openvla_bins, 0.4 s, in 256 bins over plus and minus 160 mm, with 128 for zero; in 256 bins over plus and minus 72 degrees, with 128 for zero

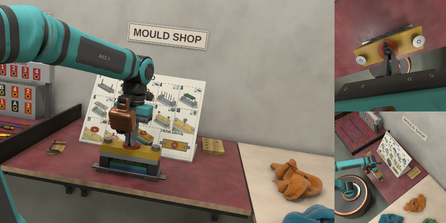R -113 92 936, -11 96 25, 96 17 -22, 7. Base. Camera 444, 11 -96 -24

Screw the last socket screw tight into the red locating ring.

128 128 128 128 128 128 52 128 128 128
